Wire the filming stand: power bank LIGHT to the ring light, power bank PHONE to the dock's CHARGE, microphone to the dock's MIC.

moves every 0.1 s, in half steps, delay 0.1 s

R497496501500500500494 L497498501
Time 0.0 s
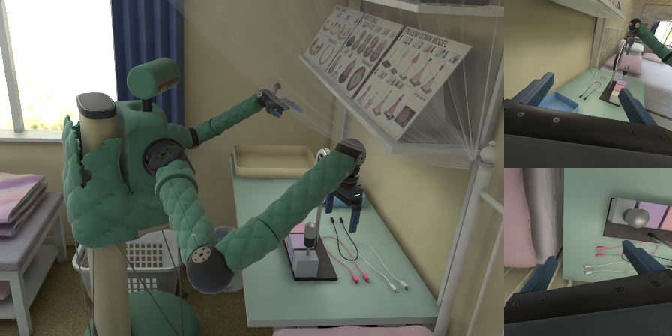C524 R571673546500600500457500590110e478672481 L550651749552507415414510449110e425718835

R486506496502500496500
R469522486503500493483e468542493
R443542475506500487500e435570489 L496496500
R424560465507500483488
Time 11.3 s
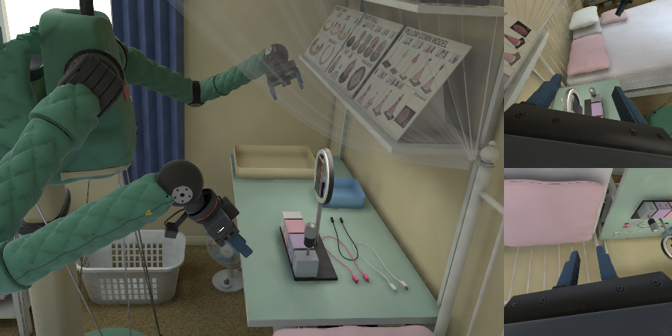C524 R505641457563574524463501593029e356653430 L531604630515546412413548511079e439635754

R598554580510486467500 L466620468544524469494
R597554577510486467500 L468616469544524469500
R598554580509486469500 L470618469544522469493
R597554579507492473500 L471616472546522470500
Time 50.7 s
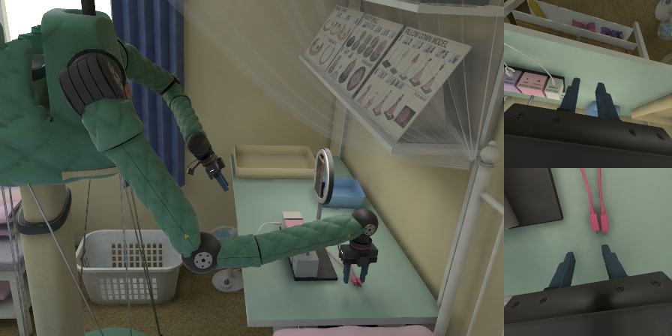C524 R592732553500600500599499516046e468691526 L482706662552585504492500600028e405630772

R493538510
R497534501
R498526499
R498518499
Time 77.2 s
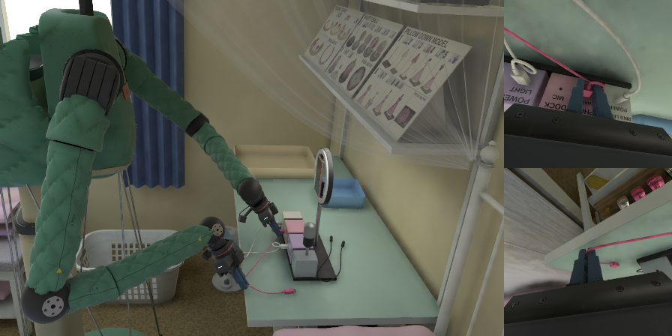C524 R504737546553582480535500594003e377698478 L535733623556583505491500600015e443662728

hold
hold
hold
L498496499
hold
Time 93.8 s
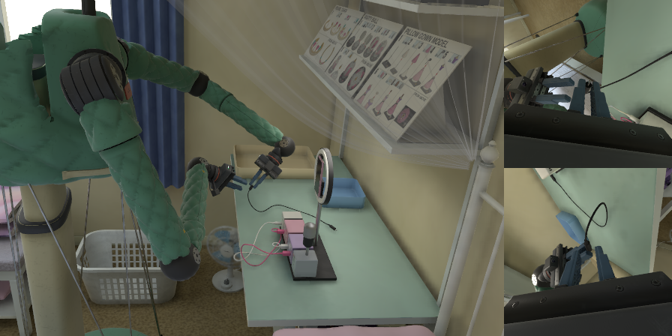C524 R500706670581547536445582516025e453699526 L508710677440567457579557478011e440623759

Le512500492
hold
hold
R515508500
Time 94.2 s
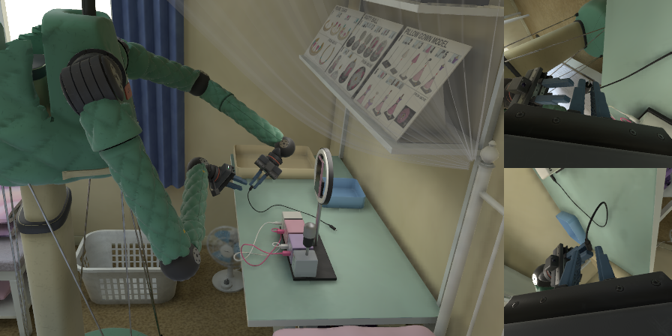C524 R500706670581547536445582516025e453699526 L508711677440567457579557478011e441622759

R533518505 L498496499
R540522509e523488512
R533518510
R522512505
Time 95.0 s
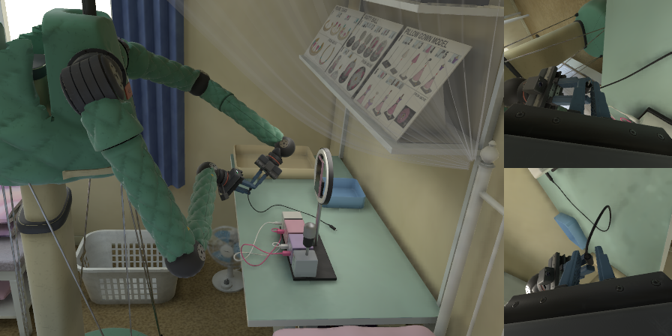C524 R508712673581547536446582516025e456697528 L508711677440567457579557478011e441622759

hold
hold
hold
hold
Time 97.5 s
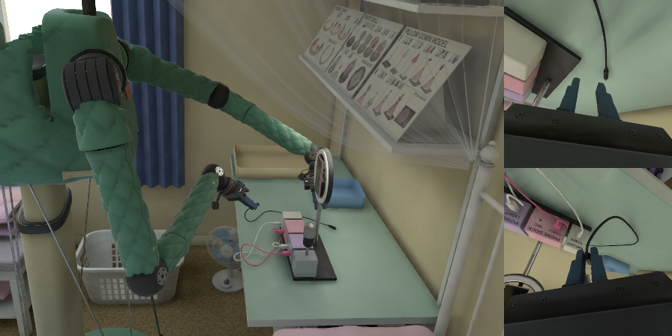C524 R512715636573567511453539579011e427707515 L584724655521586454586507551029e467630732

R505508424527540523500e450510494 L555510483504482486500
R511514429526538520500e460508496 L523502492
R522520433524536519500 L503498497502498496500
R532528442522534518500
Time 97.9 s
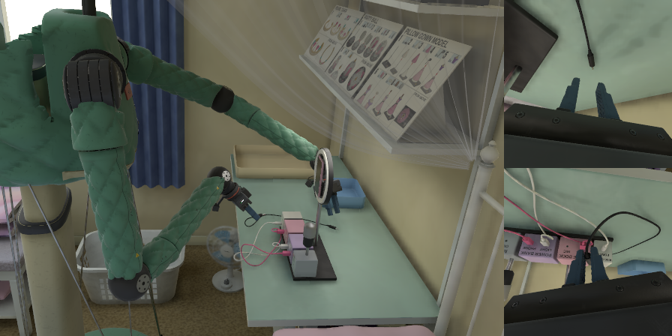C524 R514719621564576506473516595011e416708513 L592725653529586457582501557029e469631728

R539534450521530518500
R544538458518526514500
R544536469513518510500
R543538482508512508500
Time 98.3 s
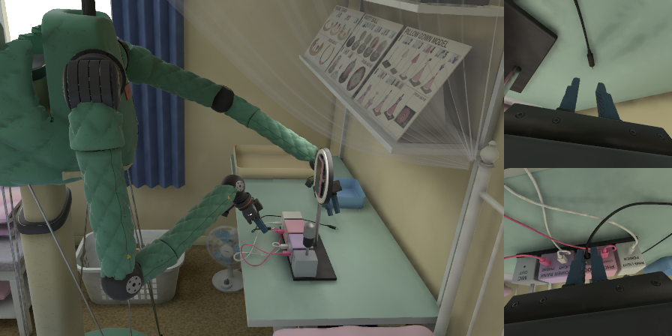C524 R523727613557582504490502599011e413709515 L592726652529586457582500557029e469631728

R536532492
R527524499502502501500
R517514501e522496505
hold
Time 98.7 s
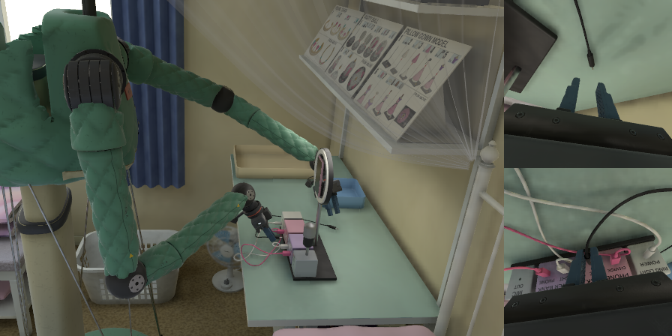C524 R530732612555583504492500600011e416709517 L592726652529586457582500557029e469631728

R502498496
R499498497
hold
hold
hold
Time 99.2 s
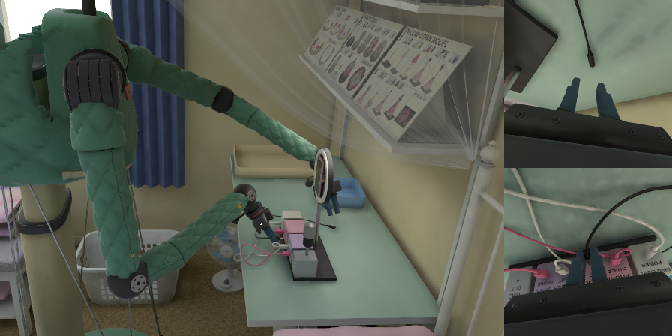C524 R530733612555583504492500600011e416709517 L592726652529586457582500557029e469631728

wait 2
R501496498
R503496497
R507496499
R509498500
R509496500
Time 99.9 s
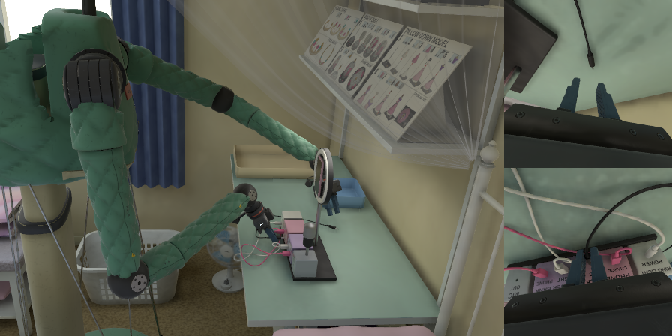C524 R531732612555583504492500600011e418709517 L592726652529586457582500557029e469631728

R510496498
R510496498
R510498498
R512498498
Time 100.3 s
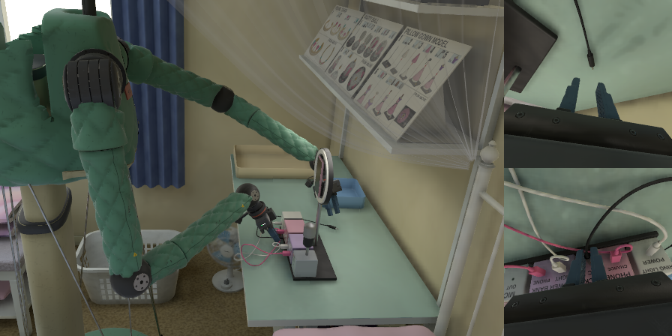C524 R533732612555583505492500600011e419708518 L592726652529586457582500557029e469631728

R513498499
R513498499 L499496497
R516498498
R518498499
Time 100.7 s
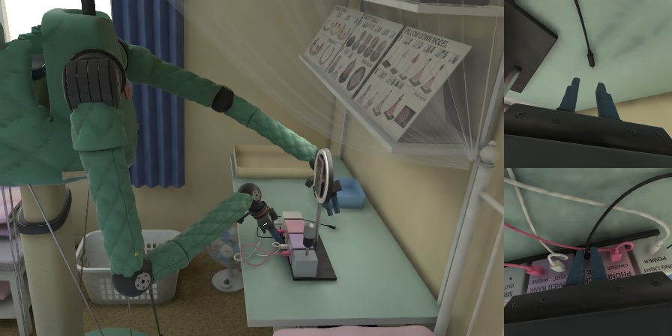C524 R534732613555584504492500600011e420708519 L592725652529586457582500557029e469631728

R520498498
R512498498
R499498497500500500500
R499498497501500498500
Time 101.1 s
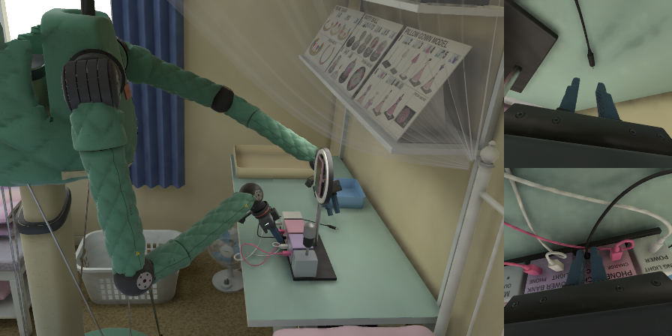C524 R535732613554584504492500600011e421708519 L592725652529586457582500557029e470631727

hold
hold
hold
hold
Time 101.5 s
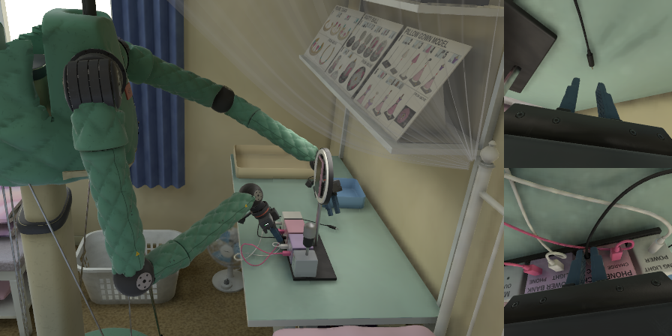C524 R535732613555583504492500600011e420708519 L592726652529586458582500557029e469631728

L497498497500498500500
L497508497500488500500
L497520497501476498500
L497528497499470497500
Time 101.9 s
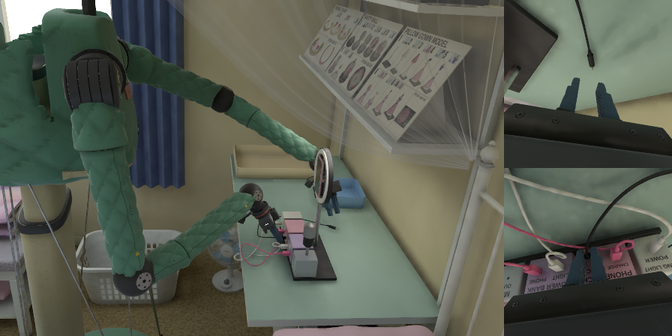C524 R535732613555583505492500600011e420708519 L592727652532586459579500562029e469632728

L496528498499468497500
L494528498500468500500
L497528497500468500500e507512479
L500532496501478498500e509518474
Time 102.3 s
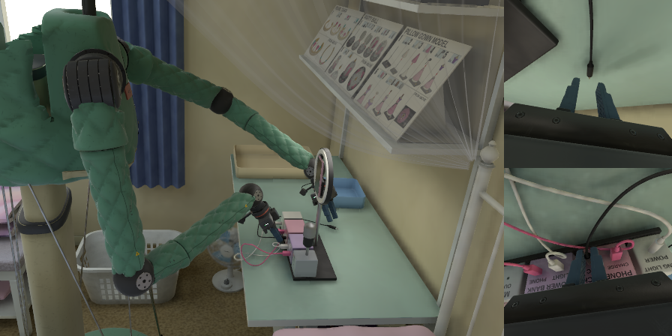C524 R535732613555583505492500600011e420708519 L591734652541585467563500578029e469634727

L502534496501486498500e509524469
L502524496e508522471
L499510497
L499502497
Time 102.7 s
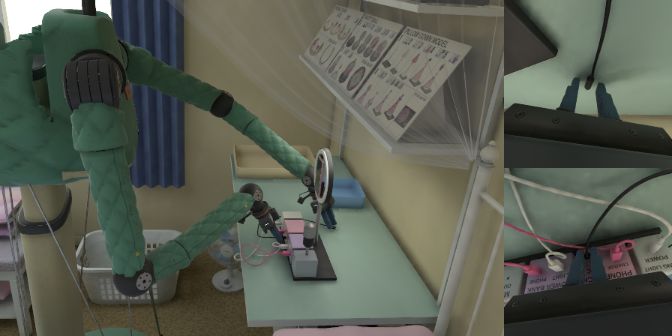C524 R535732613555583505492500600011e420708519 L592740652544585471556500583029e469636724

L497500497
hold
L496496498500500500471
hold
hold
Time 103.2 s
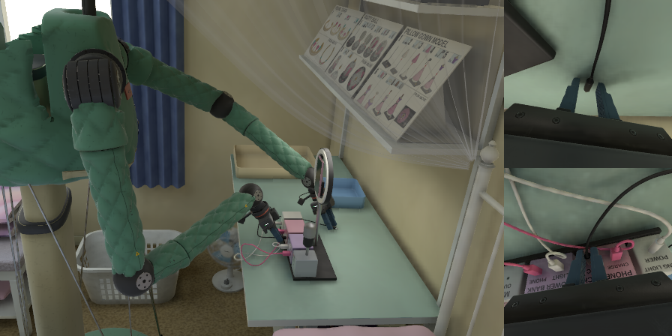C524 R535732613555583505492500600011e420708519 L592740652544585471556500583029e469636724

hold
hold
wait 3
R499498497498500499515
hold
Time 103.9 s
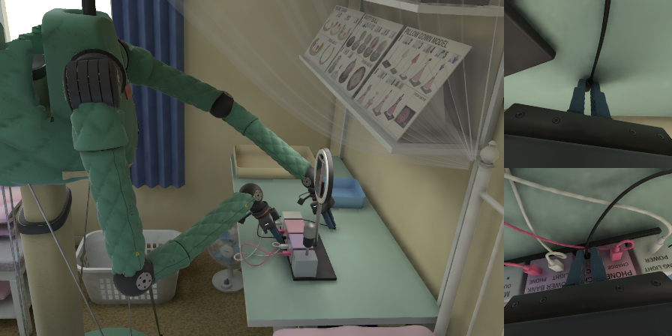C524 R535732613555583505492500600011e420708519 L592740652544585470556500583011e469636724

hold
hold
R494490498 L496488498
R488478497 L493474501
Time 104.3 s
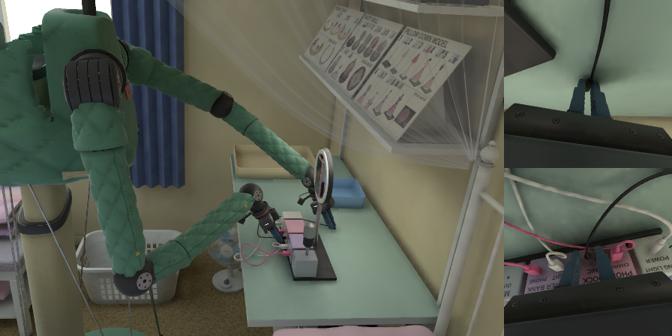C524 R536732613555583504492501600026e420708519 L592740652544585470556500583011e469636725

R480462496 L483454508
R473446493501498498500 L469438517500498500500
R472432479501494498500 L449430528500494500500
R476424459500490500500 L430430540500490500500e456466572
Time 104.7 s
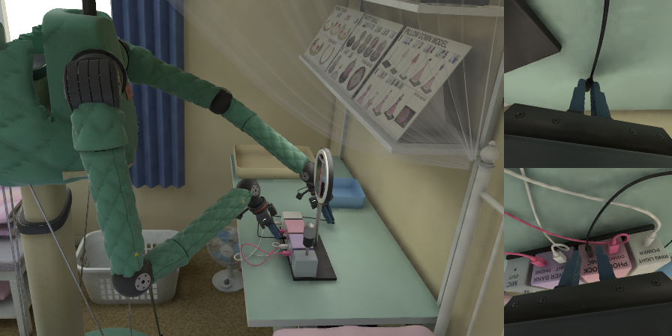C524 R531724612556583505491500600026e418708516 L588731654545585471555500584011e464631734

R482426440500488500503 L417440540500490500500e447470573
R487430429501486498500e517484427 L409448534500490500500e442478569
R491438415501488498504 L402454521499488502500e438488562
R492452407500492500500 L397464506499488502500e438498552
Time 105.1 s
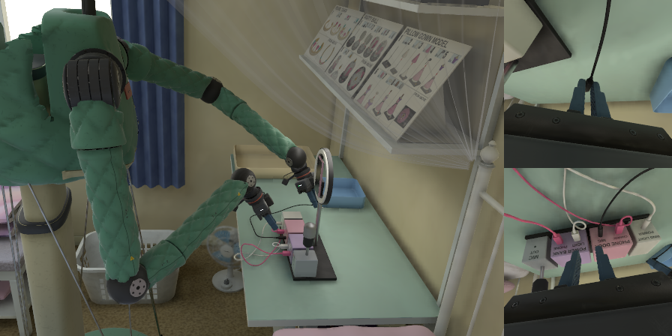C524 R528710600556583510482500598030e419705501 L571719662547584475548499588011e451625750

R493466401500498500500 L390472492500488500500e440506542
R494476397 L386480481500488500500e442514534
R496484394498504499500 L385484474500488500500e447518527
R497484392498506499500 L382486471500486500500e449520522
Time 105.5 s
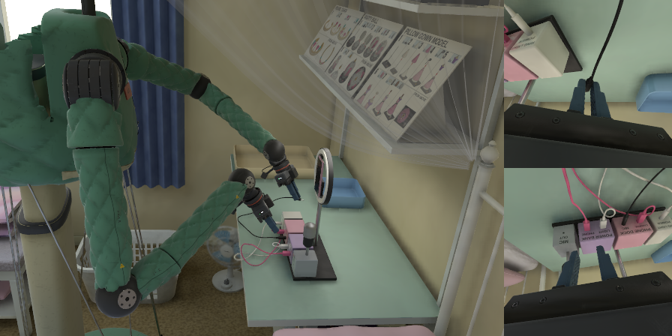C524 R527703580556582511481500598030e415701484 L549714661549585479540500592011e437627759

R496486389500506500500 L387486464500486500500
R496484389501506498500 L398486458500488500500
R497486392501506498500 L418490447500488500500
R497486392500506500500 L435494435500486500500e506538476
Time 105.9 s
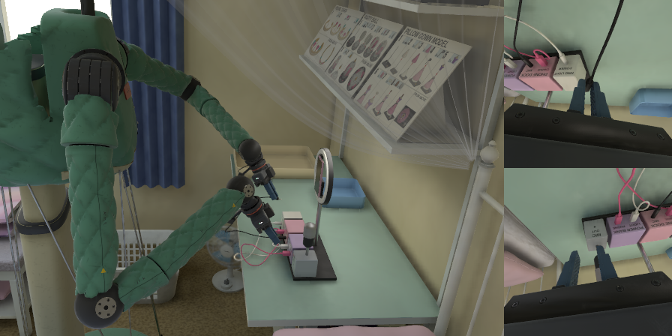C524 R526700557557582509485500599030e407694468 L527711653551584483531500595011e429633761

R497486392500506500500 L454494419500486500500
R496484389498506499500 L472494405500486500500
R494484393498506499500 L487498394500486500500e558558427
R495484391500506500500 L498498384500486500500e570560410
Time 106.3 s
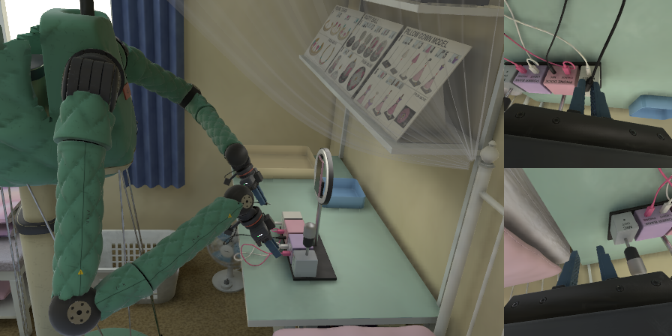C524 R526698535557582506489500599030e399684453 L519711636552584488522500598011e436643751

R496486404501506498500 L503498383500486500500e569560401
R496488424 L503498382500486500500e565558395
R496492455 L505500384501486498500e562554392
R497494481 L503498382501486498500e561552385
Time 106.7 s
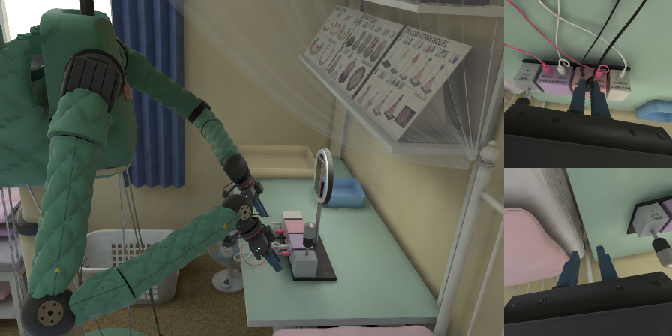C524 R525695517557582505491500600030e392676443 L520711612553585494512500599011e449655731

L503500382500484500500e554550380
L505498384498484499500e549544377
L506502391500486500500e542536383
L509512399500488500500e535532389
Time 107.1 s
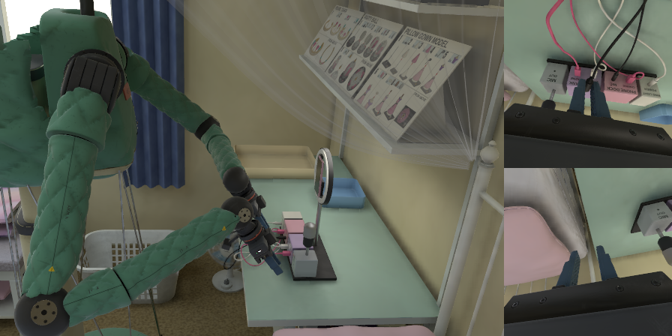C524 R526695516558582505492500600030e392676443 L521711591554584499502500600011e457662712

L516526418500490500500e524528404
L523542442499492497500e513524425
L529554463499494497500e505520443
L534558478498496499500e502514455
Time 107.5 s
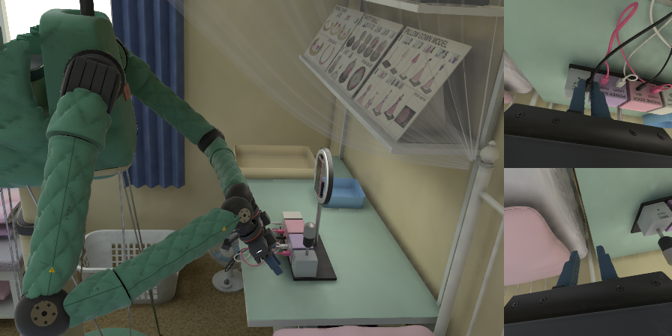C524 R525695516558582505492500600030e392676443 L525718572554584504494500600011e462669691

L536554487e503510464
R497496501 L537546496e505506474
L530532502500500500500
L515514505
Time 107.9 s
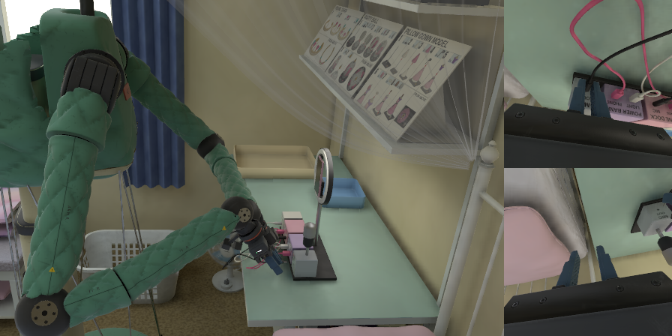C524 R525695516558582505492500600030e392676443 L533730570554584504492500600011e462671686

hold
hold
hold
hold
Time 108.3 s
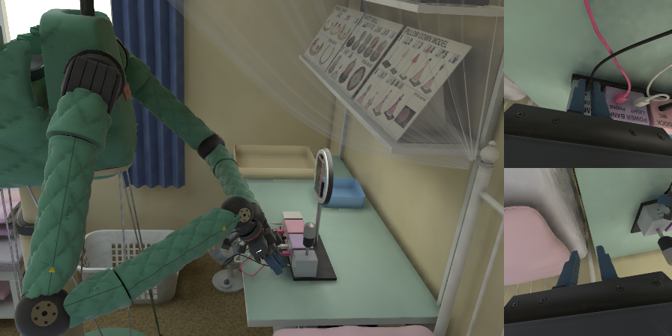C524 R525695516558582505492500600030e392676443 L534731570554584504493500600011e462671686

hold
R498498504 L499498502
L498498504
hold
hold
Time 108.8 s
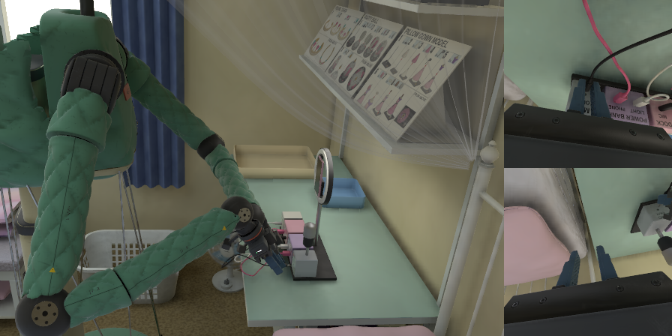C524 R526695516558582505492500600030e392677443 L535731570553584504493500600011e462671686

hold
L499496502
L504496502
L509494504501498498500
L510496502
L510496502
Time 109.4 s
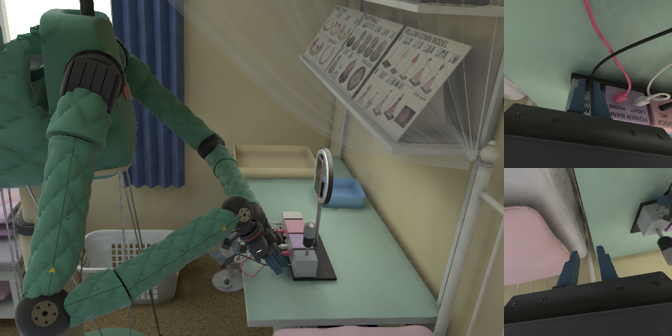C524 R525695516558582505492500600030e392677443 L536731571554584505492499600011e463670685

L510496502
L510496502
L510496502
L513496501
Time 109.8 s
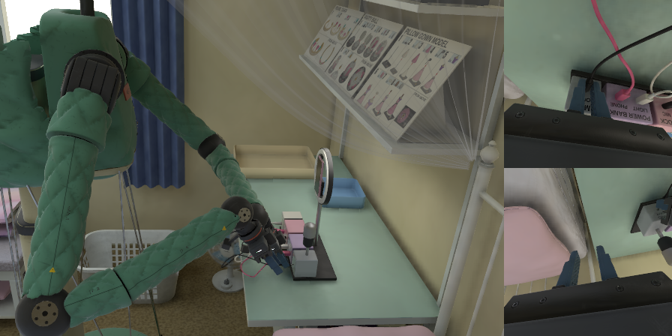C524 R525695516558582505492500600030e392677443 L538731571554584505492499600011e463670685

L514496502
L514496502
L516496503
hold
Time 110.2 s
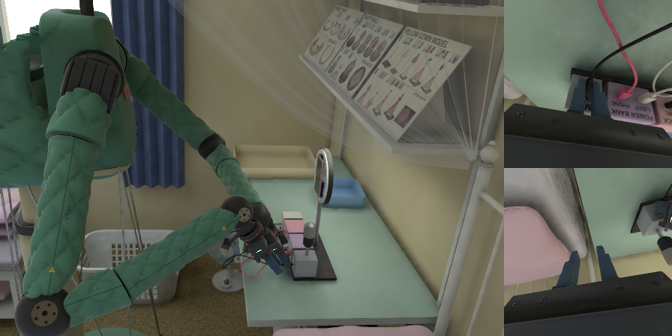C524 R525695516558582505492500600030e393677443 L539731571553585505491499600011e464670684

L506496502
L497496501
hold
L496496500
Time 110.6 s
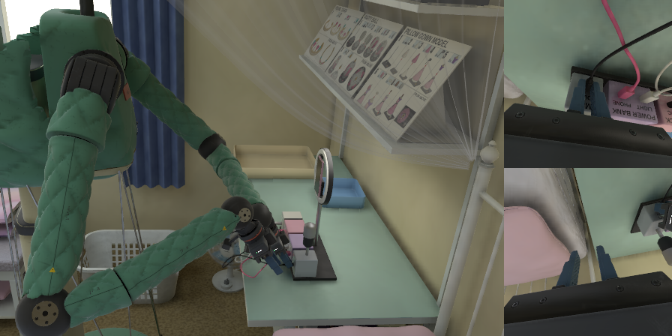C524 R526695516558582505492500600030e393677443 L540731571554584505492499600011e464670684

Le506494496
hold
hold
L497496501498500499515
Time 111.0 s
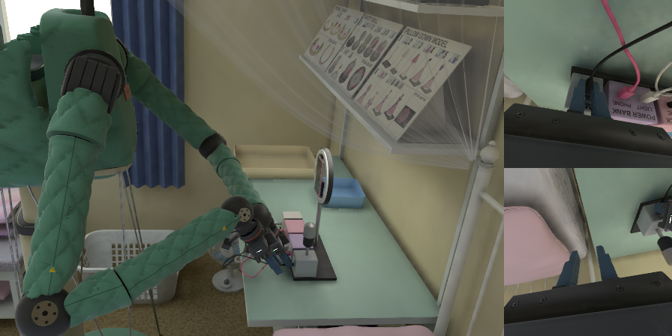C524 R526695516558582505492500600030e392676443 L540731571554584505492499600011e464669685

hold
hold
hold
L497496501
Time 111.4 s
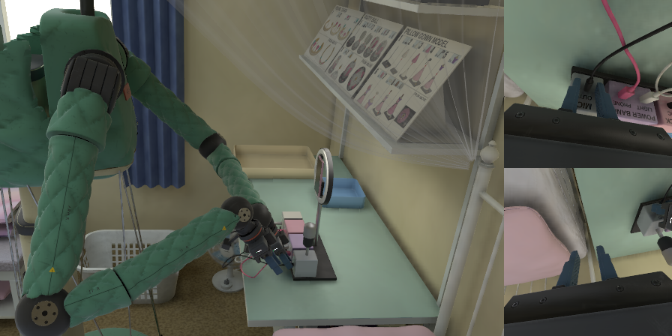C524 R525695516558582505492500600030e392676443 L540730571554584504492500600026e464669685

L491488500
L482474501502500501500
L469458506
L456444511500500500513
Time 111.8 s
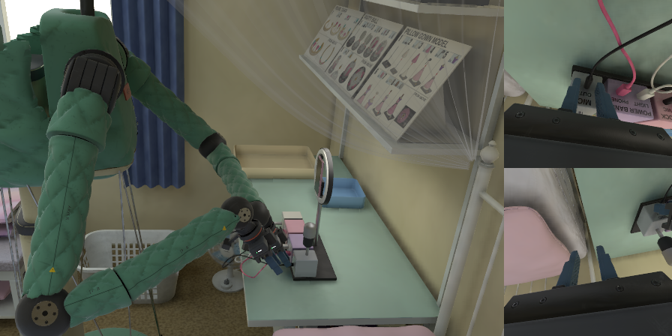C524 R526695516558582505492500600030e392677443 L537726571554584505492499600026e464669686

L439442530e492492543
R497496503 L426444551500500500524e484490561
L417446564e476492570
L415450566500500500505e470494570
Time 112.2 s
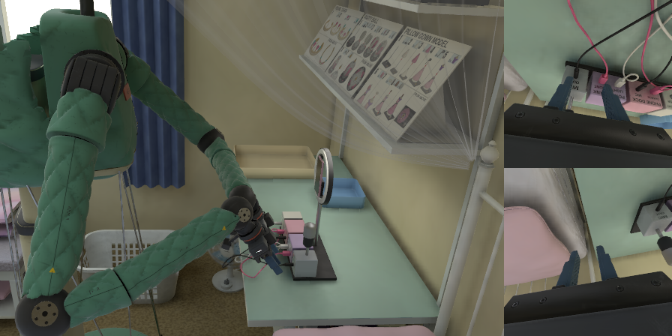C524 R525695516558582505492500600030e392677443 L523715579554584504492500600050e460667699

L427458558e473494558
L443466545e479494543
L467480525e490496522
hold
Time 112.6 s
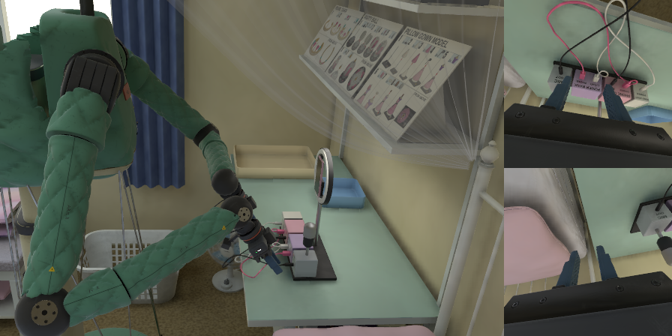C524 R525695516558582505492500600030e392677443 L512708588554584504492500600055e455666709

hold
hold
hold
hold
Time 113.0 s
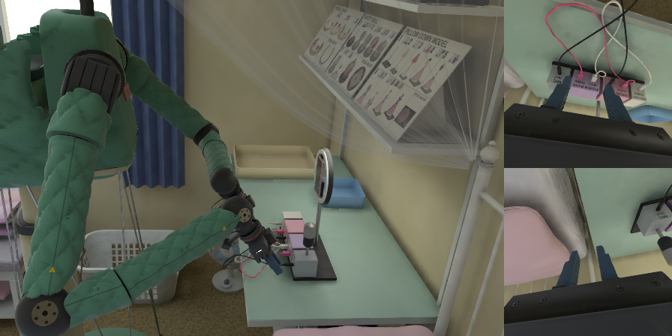C524 R526695516558582505492500600030e393677443 L512708588554584505492500600055e455666709

hold
hold
hold
hold
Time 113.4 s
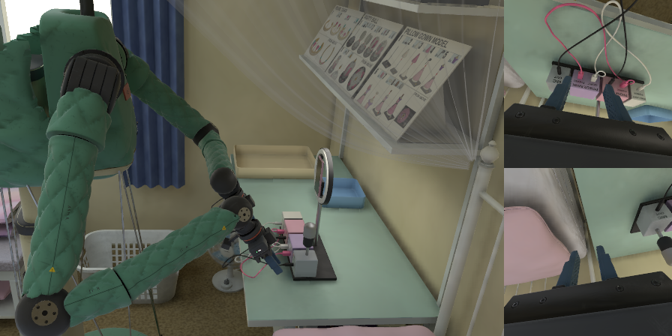C524 R525695516558582505492500600030e392677443 L511708588554584505492500600055e455666709

hold
hold
